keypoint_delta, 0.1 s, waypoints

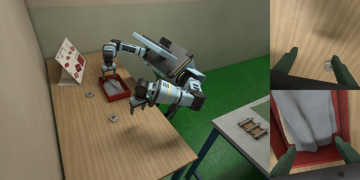R -172 797 1140, 0 100 -1, -88 -1 -47, 84. L 61 735 700, -5 100 8, -84 0 -54, 73. Base. Camera 1688, 4 63 77, 100 -6 0

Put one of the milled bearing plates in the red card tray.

R473478473497499508505500494 L463511509493499499496499511 B500500500
